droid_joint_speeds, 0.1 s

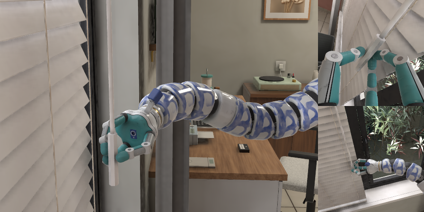R joints -84 18 9 16 62 -17 45, 174 778 1216, -40 90 -17, 92 40 0, 12, tips 0 -21 146, 7 8 144, -7 7 144. Torso joints 679. Camera -456 1220 1503, 72 -65 -25, -67 -75 0

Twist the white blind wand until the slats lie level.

[0.00, 0.00, 0.00, 0.00, 0.00, 0.00, 0.00, 1.00, 0.000, 0.000, 0.000, 0.019, -0.008, 0.018, -0.022, 0.000, 0.009, 0.000]
